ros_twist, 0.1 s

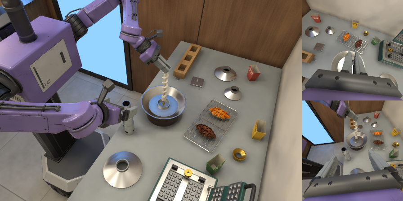R 523 -112 371, 2 79 -61, 100 1 4, 94. L 568 193 313, 73 10 -68, 14 -99 0, 11. Base. Camera 815 -514 956, -27 60 -75, 91 41 0

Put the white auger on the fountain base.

right_twist: {linear: {x: 0.000, y: 0.000, z: 0.000}, angular: {x: 0.00, y: 0.00, z: 0.00}}
right_gripper: {position: 0.094}
left_twist: {linear: {x: -0.004, y: -0.003, z: -0.057}, angular: {x: 0.00, y: 0.00, z: 0.00}}
left_gripper: {position: 0.000}
cmd_vel: {linear: {x: 0.000, y: 0.000}, angular: {z: 0.00}}
